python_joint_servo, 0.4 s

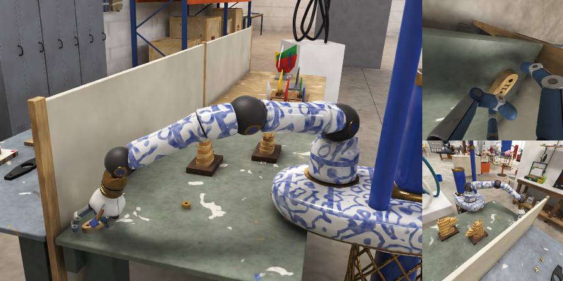R joints -51 74 -37 51 17 48 54, 662 328 11, 39 -16 -91, 84 -34 42, 87, tips 0 28 99, 55 31 147, -55 31 147. Torso joints 576. Base. Camera 113 1154 627, 26 -90 -35, -96 -28 3
arm.servo_j([-0.888, 1.288, -0.640, 0.898, 0.298, 0.839, 0.945])
arm.gripper.move(0.087)
arm.move_thumb(0.000, 0.028, 0.099)
arm.move_index(0.055, 0.031, 0.147)
arm.move_middle(-0.055, 0.031, 0.147)
torso.move(0.576)
base.move(0.000, 0.000, 0.000)

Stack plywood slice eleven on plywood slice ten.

arm.servo_j([-0.887, 1.295, -0.637, 0.897, 0.299, 0.830, 0.947])
arm.move_middle(-0.055, 0.031, 0.146)
